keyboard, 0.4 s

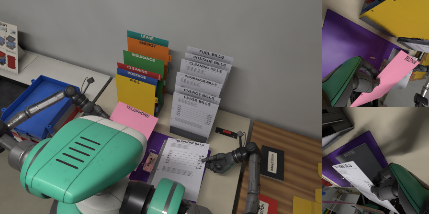R 222 1033 514, -100 -1 -5, -1 100 -4, 0, tips 14 41 124, 21 53 125, 4 51 124, -10 42 57, -20 37 55. L -215 946 669, 75 6 -66, -19 -93 -31, 0, tips 15 -42 124, 21 -53 125, 5 -52 124, -9 -40 61, -19 -37 56. Base. Camera 1137, 2 78 62, 100 -2 0

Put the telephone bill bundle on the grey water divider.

R> d1 f5 s1 k1
